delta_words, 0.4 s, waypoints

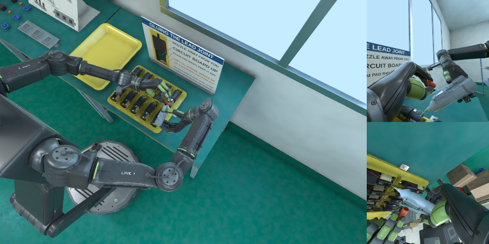R -84 877 366, -92 12 36, -9 85 -52, 40, tips 15 19 125, 21 74 125, 4 75 126, -12 75 122, -28 70 109. L -74 865 439, 67 45 -59, -67 71 -22, 6, tips 15 -36 124, 24 -60 126, 6 -54 125, -10 -41 61, -22 -40 56. Base. Camera 1797, 0 93 36, 100 0 0

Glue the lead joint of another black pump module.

R left 2 up 1 away 1 tipaway 0 close 15t500516497i500489498m500494499r500498500l500500500 L left 2 down 13 near 9 tipaway 0 close 6t502496500i499507498m500500500r500499498l501499498
